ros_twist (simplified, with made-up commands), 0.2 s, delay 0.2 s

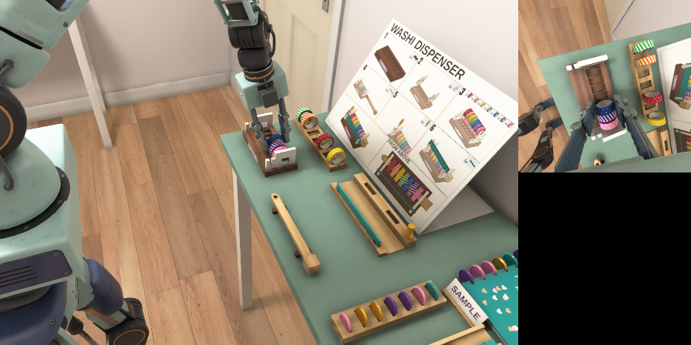R 518 239 56, 21 0 -98, 98 -1 21, 40. Base. Camera 212 -503 672, 25 70 -67, 94 -34 0

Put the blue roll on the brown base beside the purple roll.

twist: {linear: {x: 0.000, y: 0.002, z: -0.003}, angular: {x: -0.02, y: 0.00, z: 0.00}}
gripper: {position: 0.038}
cmd_vel: {linear: {x: 0.000, y: 0.000}, angular: {z: 0.00}}
